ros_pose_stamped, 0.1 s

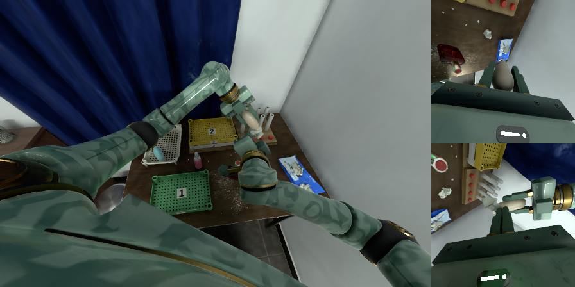R 452 51 266, 89 27 -38, 8 72 69, 2. L 550 68 254, 13 -65 -75, 47 -62 62, 35. Base. Head 24 53. Camera 127 30 637, 56 24 -79, 40 -92 0
right_pose: {position: {x: 0.4523, y: 0.0510, z: 0.2664}, orientation: {x: 0.226, y: 0.798, z: 0.302, w: 0.470}}
right_gripper: {position: 0.0019}
left_pose: {position: {x: 0.5500, y: 0.0683, z: 0.2542}, orientation: {x: 0.901, y: 0.252, z: -0.027, w: 0.353}}
left_gripper: {position: 0.0354}
base: {forward: 0.0000, left: 0.0000, turn_left: 0.000}
head: {pan: 0.414, tilt: 0.918}

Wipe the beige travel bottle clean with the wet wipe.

right_pose: {position: {x: 0.4519, y: 0.0582, z: 0.2630}, orientation: {x: 0.218, y: 0.802, z: 0.304, w: 0.465}}
right_gripper: {position: 0.0022}
left_pose: {position: {x: 0.5501, y: 0.0679, z: 0.2541}, orientation: {x: 0.901, y: 0.253, z: -0.027, w: 0.352}}
left_gripper: {position: 0.0310}
